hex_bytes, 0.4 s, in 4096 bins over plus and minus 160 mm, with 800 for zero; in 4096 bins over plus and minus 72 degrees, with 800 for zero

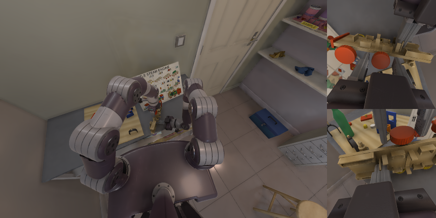R -43 772 348, -87 42 24, 27 0 96, 4. L -67 707 407, -1 100 0, -25 0 -97, 57. Base. Camera 836, 0 85 52, 100 0 0

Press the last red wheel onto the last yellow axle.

800800800800800800FFF66D8EB5AA7FF7FD715585800800800
